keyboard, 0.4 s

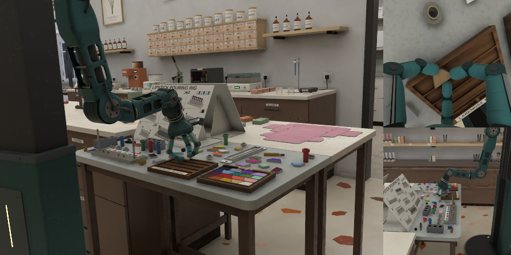R -25 342 1232, 24 95 -19, -17 -15 -97, 24, tips 0 -24 136, 12 7 132, -21 12 137. Base. Camera 362, -1 18 98, 100 5 0

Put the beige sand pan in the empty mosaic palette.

> f1 z4 thumb 0 -8 3 index 2 2 0 middle -9 5 4
